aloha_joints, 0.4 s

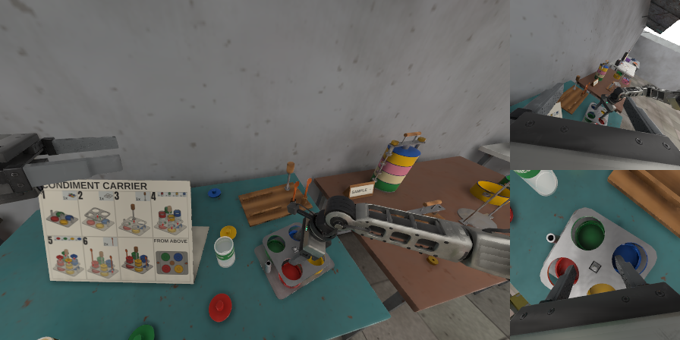R joints 29 61 -55 120 -121 64 -8, 365 -204 56, 18 29 -94, 85 -53 0, 72. L joints 29 29 12 131 -87 84 -3, 386 141 432, 40 -90 -19, -89 -43 16, 110. Torso joints 472. Base. Camera 125 -20 560, 78 -18 -60, -23 -97 0
[0.509, 0.505, 0.213, 2.290, -1.513, 1.461, -0.060, 1.00, 0.499, 1.072, -0.960, 2.088, -2.103, 1.118, -0.137, 0.66, 0.472, 0.000, 0.000, 0.000]

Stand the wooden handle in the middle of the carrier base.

[0.509, 0.505, 0.213, 2.289, -1.513, 1.461, -0.060, 1.00, 0.642, 1.072, -0.854, 2.112, -2.006, 1.299, 0.056, 0.66, 0.472, 0.000, 0.000, 0.000]
